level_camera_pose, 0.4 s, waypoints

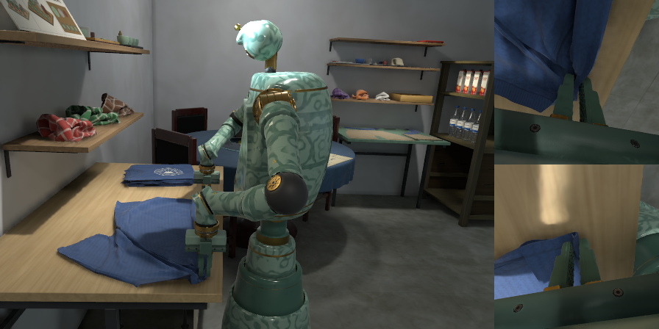R -152 580 1554, -2 100 -1, 99 2 13, 9. L -92 579 957, -1 100 0, 100 1 9, 9. Base. Camera 1397, 1 26 97, 100 -5 0
R462645638498600499599502513009 L477645489499600500600501509009 B500500500

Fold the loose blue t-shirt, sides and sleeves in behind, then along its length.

R462646638499600498599501513000 L477645489500600500600500509000
